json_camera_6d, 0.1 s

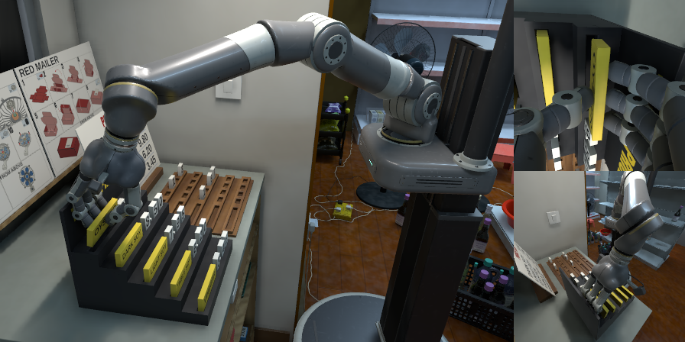R -311 84 860, -36 77 53, -92 -39 -7, 9, tips 0 -18 176, 30 15 178, 0 15 178, -30 15 178. Base. Camera 1541, 4 -89 -46
{"arm": {"position": [-0.311, 0.084, 0.860], "rotation": [-0.153, 0.513, -0.845, -0.920, -0.385, -0.067], "gripper": 0.009, "thumb": [0.000, -0.018, 0.176], "index": [0.030, 0.015, 0.178], "middle": [0.000, 0.015, 0.178], "ring": [-0.030, 0.015, 0.178]}, "base": [0.000, 0.000, 0.000]}

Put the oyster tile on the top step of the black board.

{"arm": {"position": [-0.310, 0.087, 0.862], "rotation": [-0.153, 0.511, -0.846, -0.918, -0.390, -0.070], "gripper": 0.000, "thumb": [0.000, -0.014, 0.174], "index": [0.030, 0.014, 0.177], "middle": [0.000, 0.014, 0.177], "ring": [-0.030, 0.012, 0.177]}, "base": [0.000, 0.000, 0.000]}
